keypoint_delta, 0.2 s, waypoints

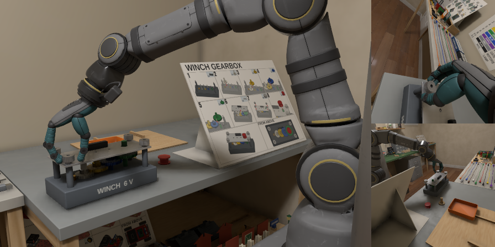R -221 191 613, 2 100 1, -99 2 -11, 26, tips 13 20 104, 20 59 105, 5 59 105. Base. Camera 290, 0 20 98, 100 1 0

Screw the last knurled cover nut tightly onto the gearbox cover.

R501499500466501525525499472t500504500i500496500m500494500 B500500500
